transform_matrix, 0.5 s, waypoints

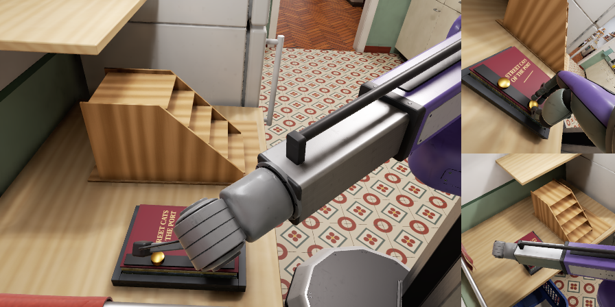R 455 464 66, 1 1 -100, 41 -91 -1, 10, tips 13 35 120, 24 60 122, 6 60 122, -8 29 71, -17 31 63. Base. Camera 288 774 576, 29 -73 -62, -92 -40 4
matrix: 0.911 0.412 0.007 0.455 0.412 -0.911 0.011 0.464 0.011 -0.007 -1.000 0.066; gripper: 0.010; thumb: 0.013 0.035 0.120; index: 0.024 0.060 0.122; middle: 0.006 0.060 0.122; ring: -0.008 0.029 0.071; little: -0.017 0.031 0.063
base: 0.000 0.000 0.000

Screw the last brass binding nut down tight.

matrix: 1.000 0.030 0.003 0.455 0.030 -1.000 -0.001 0.464 0.003 0.001 -1.000 0.063; gripper: 0.007; thumb: 0.015 0.038 0.120; index: 0.023 0.059 0.122; middle: 0.006 0.060 0.121; ring: -0.008 0.029 0.070; little: -0.016 0.032 0.065
